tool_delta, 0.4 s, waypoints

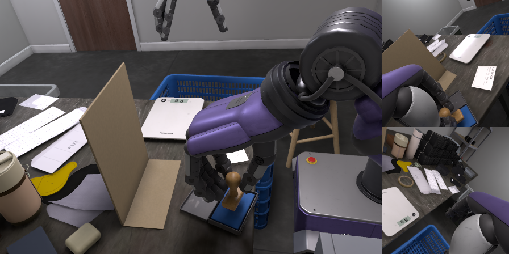R -26 338 991, 0 100 0, -100 0 -10, 168, tips 26 -19 216, 37 182 218, 7 183 219, -22 184 213, -49 181 180. L 43 449 412, 0 100 0, 86 0 -51, 15, tips 26 -58 218, 37 -98 220, 7 -101 219, -22 -95 213, -48 -98 191. Camera 546, -6 60 80, 100 10 0

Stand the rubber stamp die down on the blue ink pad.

R501500500500500500500t500500500i500500500m500500500r500500500 L499501503500500500485t500495499i499503499m500502499
